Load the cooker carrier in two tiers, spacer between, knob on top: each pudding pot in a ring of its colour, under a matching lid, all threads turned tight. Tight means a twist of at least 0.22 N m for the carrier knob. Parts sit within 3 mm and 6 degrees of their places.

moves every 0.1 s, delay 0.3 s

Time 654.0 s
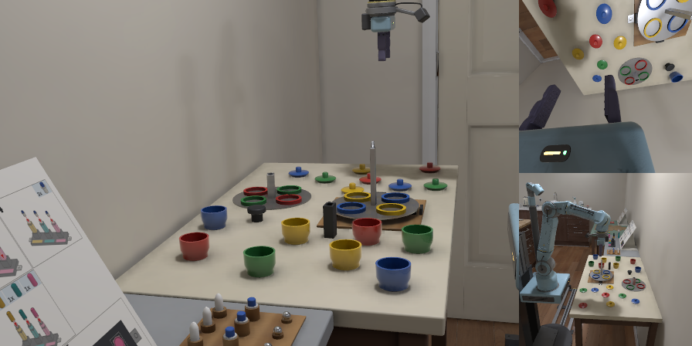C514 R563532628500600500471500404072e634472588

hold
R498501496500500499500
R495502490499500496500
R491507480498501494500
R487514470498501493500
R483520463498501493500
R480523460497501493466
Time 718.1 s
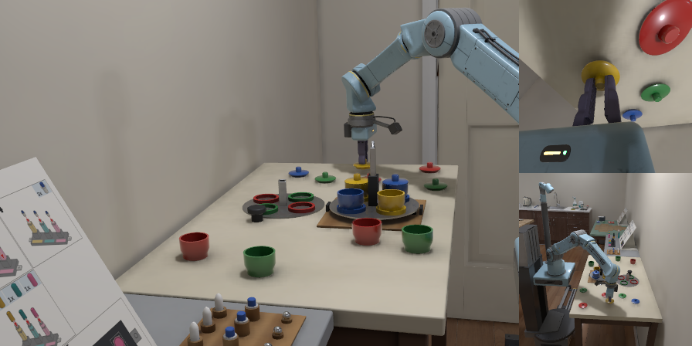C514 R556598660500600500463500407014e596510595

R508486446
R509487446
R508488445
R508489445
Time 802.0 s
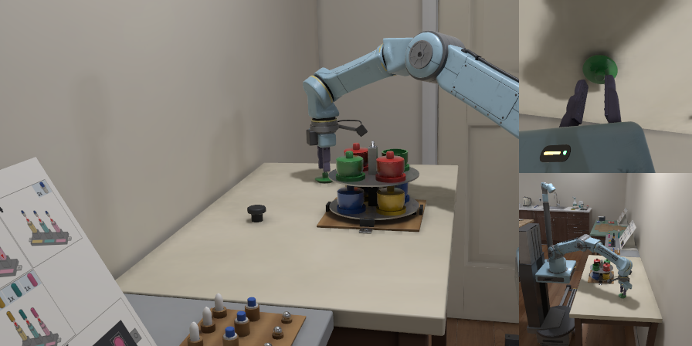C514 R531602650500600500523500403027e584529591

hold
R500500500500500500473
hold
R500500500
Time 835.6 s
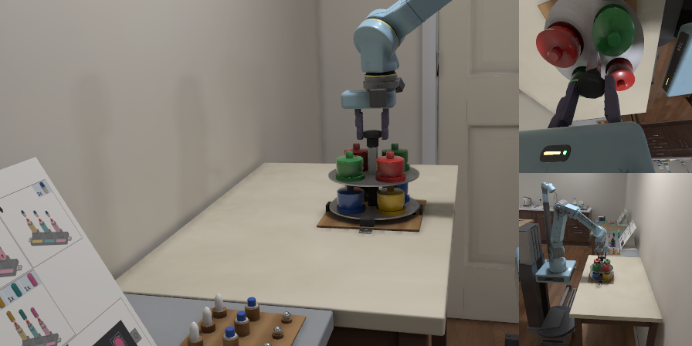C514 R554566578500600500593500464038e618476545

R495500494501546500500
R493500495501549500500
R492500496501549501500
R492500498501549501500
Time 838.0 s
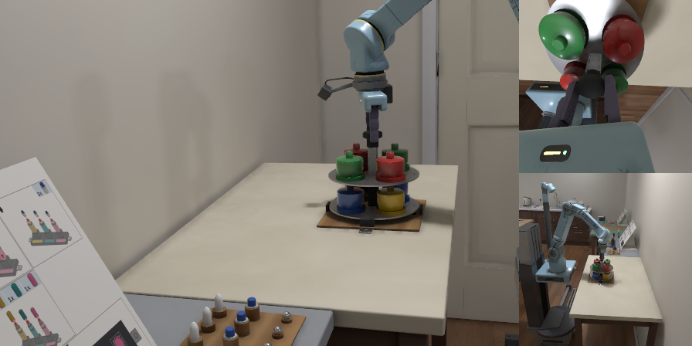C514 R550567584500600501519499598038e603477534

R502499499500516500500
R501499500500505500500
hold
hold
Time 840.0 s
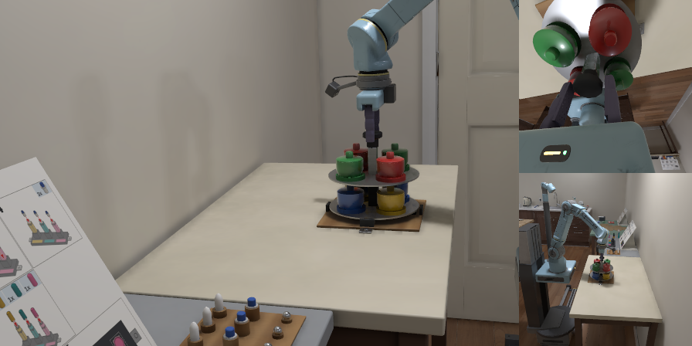C514 R550566585500600500516500599048e603477535

R490500495500446500500
R492500494500445500500e504501507
R493500492500446500500
R495500491500446500500
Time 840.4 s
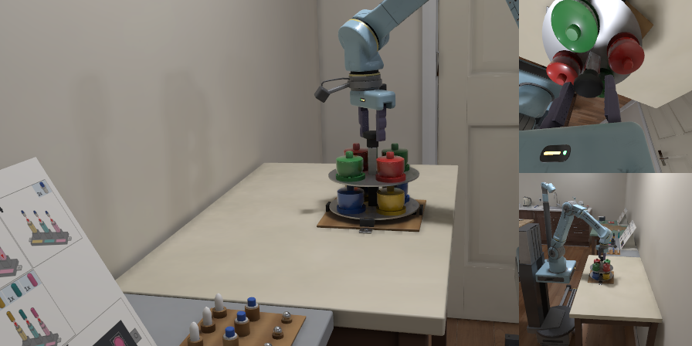C514 R546567584500600500440500580048e603478538

R497500489500445500500
R500500489500446500500
R502500489500446500500
R504500490500446499500
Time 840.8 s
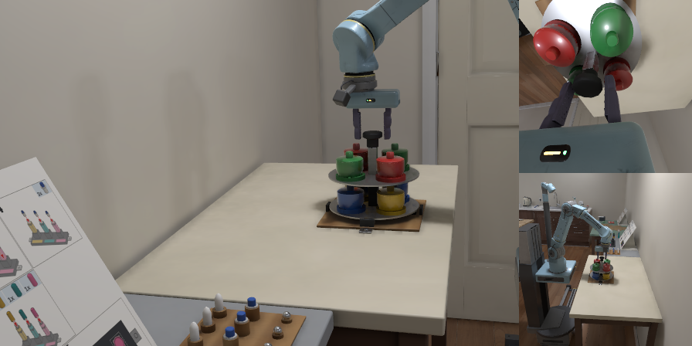C514 R543567580500600500400500509048e605478540

R506500491500447499500
R507500492499448500500e511498503
R508500494499449500500
R510500496500450500500
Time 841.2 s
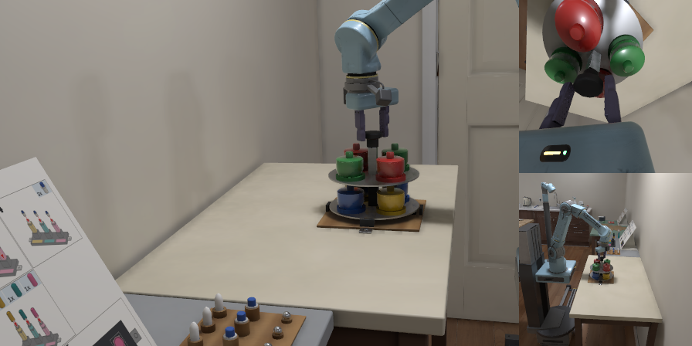C514 R545567576500600500425500434048e608477539

R510500498500450500500
R510500500500451500500
R509500502500451500500
R509500503500451499500
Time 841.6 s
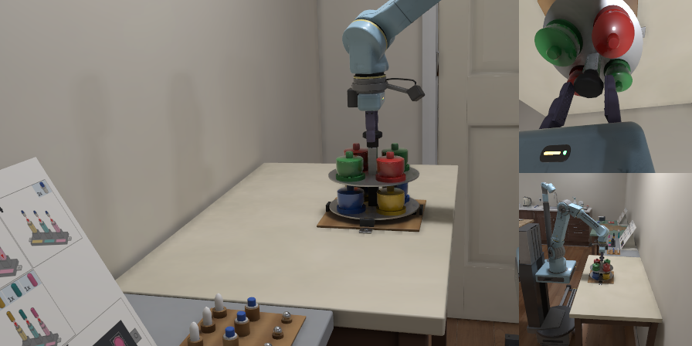C514 R549566574500600500493500400048e613476540

R509500505500451499500e509500507
R507500506499455500500
R506500507499458500500
R503501506500465500500
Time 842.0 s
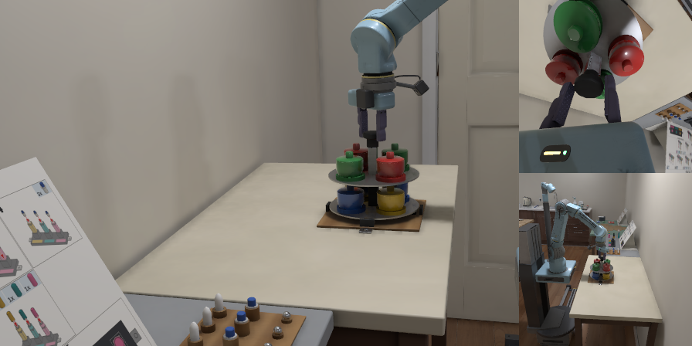C514 R553567575500600500562500422048e616475541

R500500505500475500500
R499500503500486500500
R499500501500495500460
R499500500500499500460
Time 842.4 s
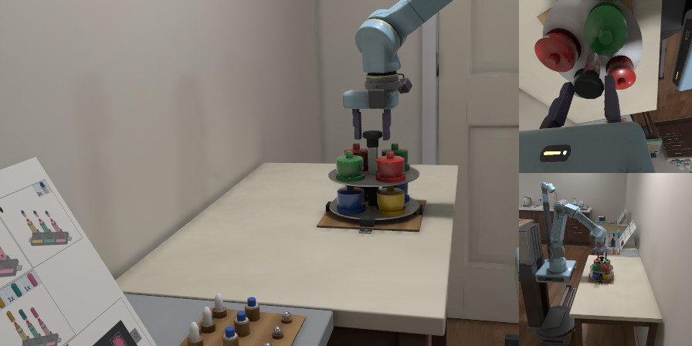C514 R554567578500600500592500460048e618476544

R499500500500500500460
R500500500500501500490
R500500500500501500490
R500500499500509500490
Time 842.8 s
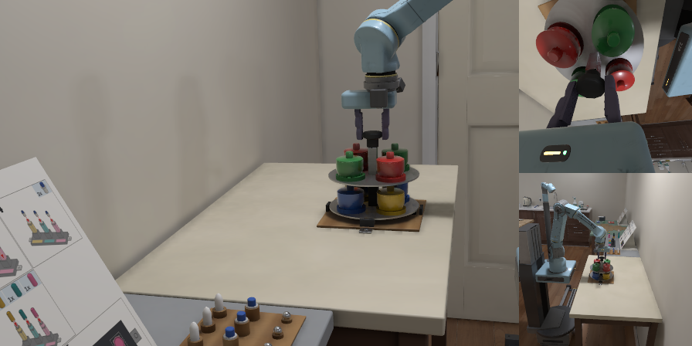C514 R554567578500600500595500469039e618476545

R499500497500520500500
R498500495500532500500
R496500494500541500500
R495500495500546500500
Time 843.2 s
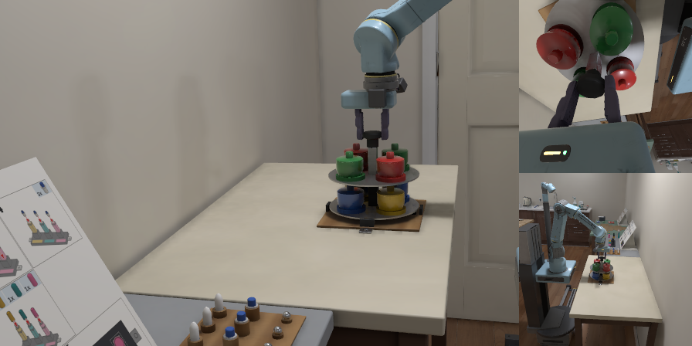C514 R553567578500600500589500455038e617476544

R493500495500549500500
R492500497501550500500
R492500498501550500500
R491500500501550501500
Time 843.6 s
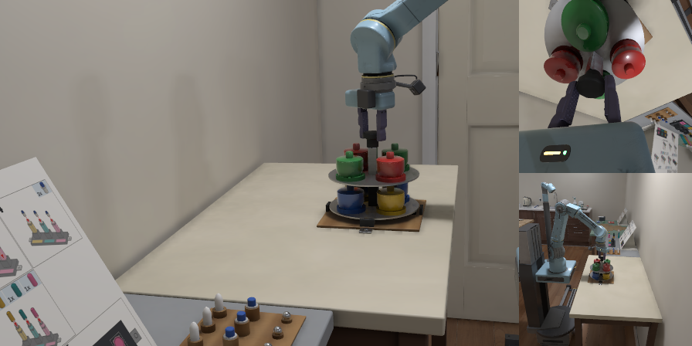C514 R551567575500600499541499409038e615476541

R491500502501551501500
R492499503501550500500
R492499505501551500500
R493499507501552500500e493503501
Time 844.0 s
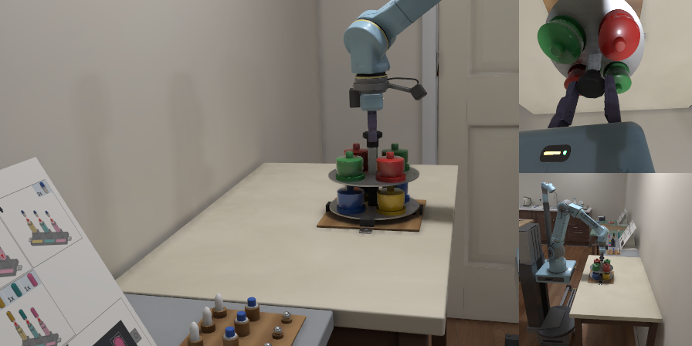C514 R548567575500600499466499406038e611476540

R494499508501552500500e493503502
R496499509501553499500
R497499510501554499500
R499499510501554499500
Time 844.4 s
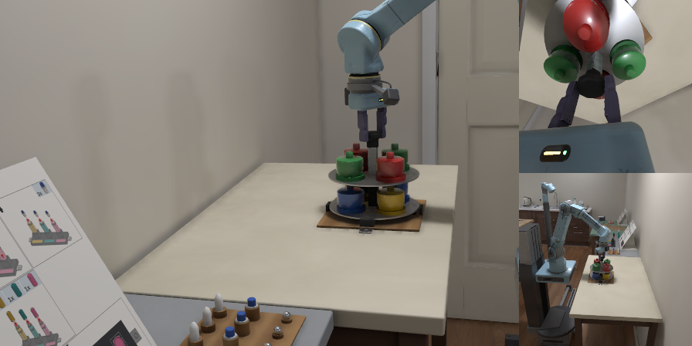C514 R545567577499600499409499458038e608477540

R501499510501555499500
R503499510501555499500
R505499509500555499500
R507499508500555499500
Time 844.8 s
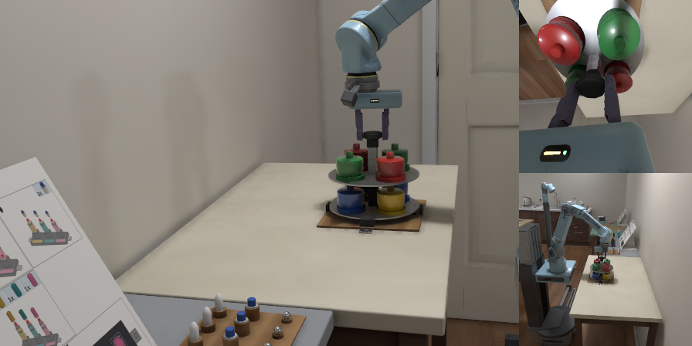C514 R545567581499600500408499538038e605478539

R508499506500554499500
R508499504500553499500
R509499502500553500500
R509499500500552500500
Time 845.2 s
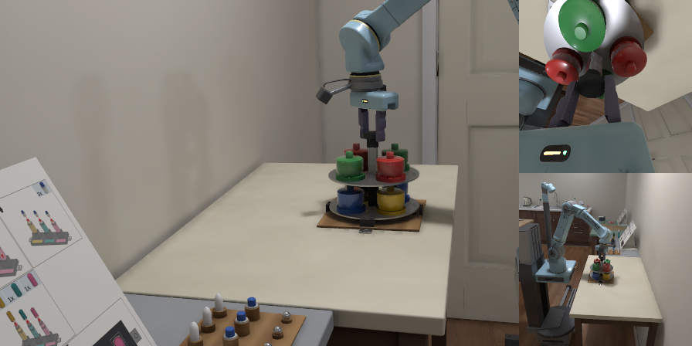C514 R547567584500600501466499594038e603477536

R508499499500545500500e503498496
R506499498500539500500
R505499498500530500500
R503499499500521500500
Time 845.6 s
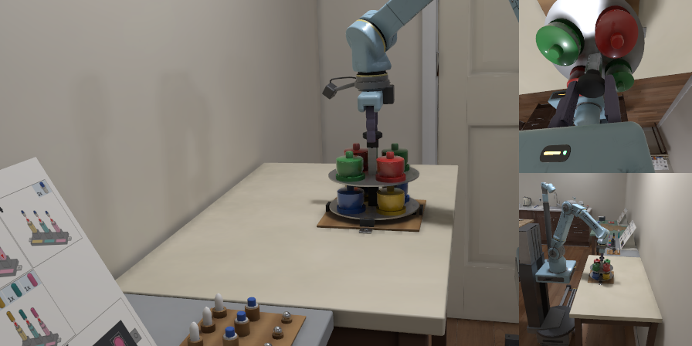C514 R551567584500600501539499592038e603477534

R502500499500512500500
R501500500500506500500
hold
hold
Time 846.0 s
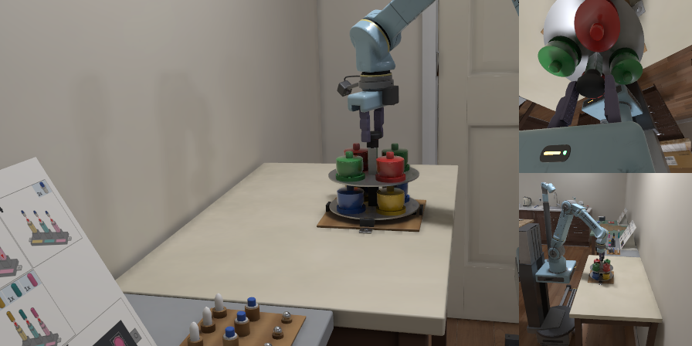C514 R552567583500600500566499575039e604476532

R500500501500501500510
R500500501500501500509
hold
hold
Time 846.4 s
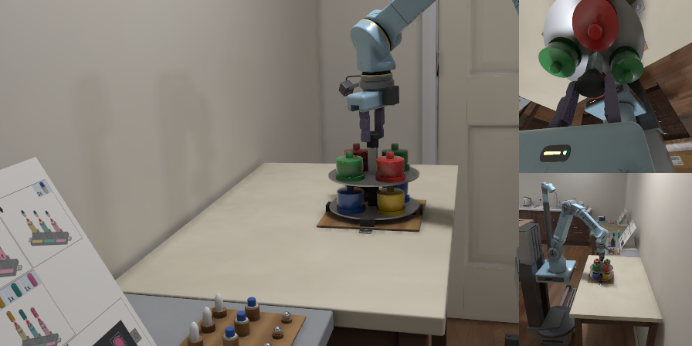C514 R552567583500600500567500574039e604476532

R500495500
R501485501
R502471501500500500525
R501458500
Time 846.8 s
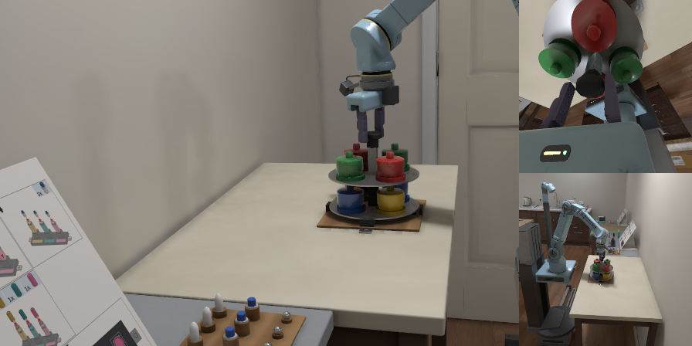C514 R552566584500600500568500574047e604476532

R500451499
R499452500
R499460500
R500472500
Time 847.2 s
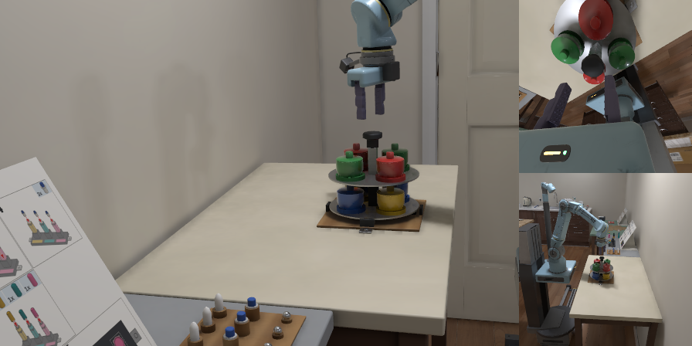C514 R553552584500600500567500574060e608474530

R500484500
R499493500
hold
hold
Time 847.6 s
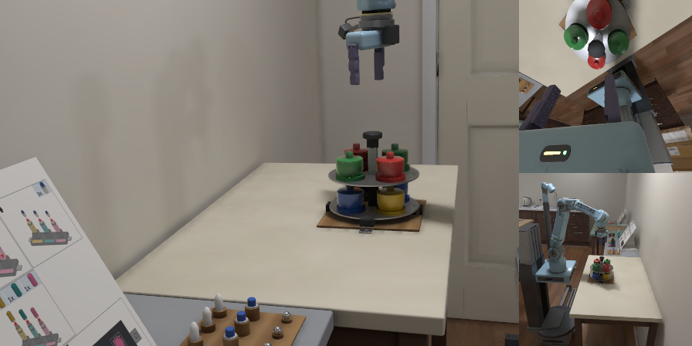C514 R553536583500600500567500574072e612473527

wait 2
R500501500
hold
R500501500
hold
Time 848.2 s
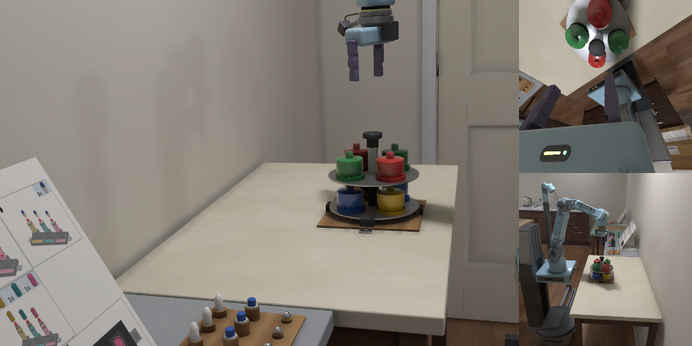C514 R552536583500600500567500574072e612473527

hold
hold
hold
hold
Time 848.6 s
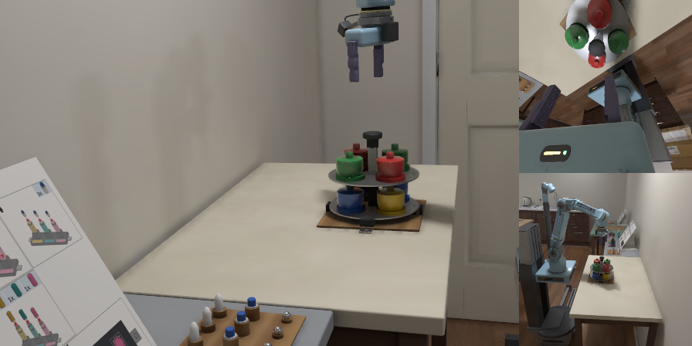C514 R552536583500600500567500574072e612473527

hold
hold
hold
hold
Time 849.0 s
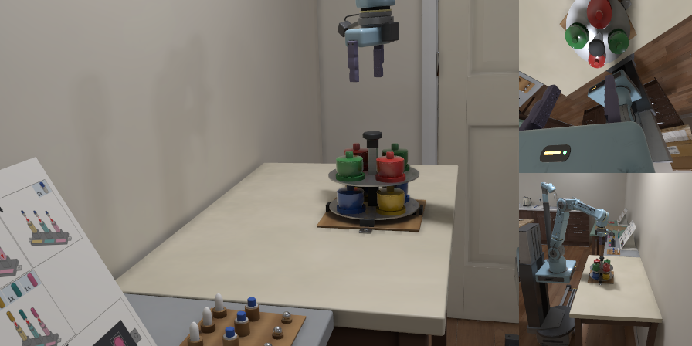C514 R552536583500600500567500574072e612473527

done
